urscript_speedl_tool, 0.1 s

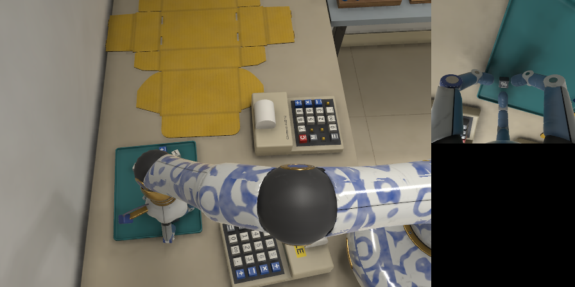R -137 957 329, 0 100 0, 4 0 100, 32, tips 0 -26 133, 20 12 132, -20 11 133. Base. Camera 974, -4 88 48, 100 4 0

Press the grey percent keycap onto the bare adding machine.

speedl(in_tool([-0.007, 0.012, -0.039, 0.01, 0.00, -0.79]), a=5)
rq_move(200)
set_thumb([0.000, 0.000, 0.000])
set_index([0.000, 0.000, 0.000])
set_middle([0.000, 0.000, 0.000])
set_base([0.000, 0.000, 0.00])
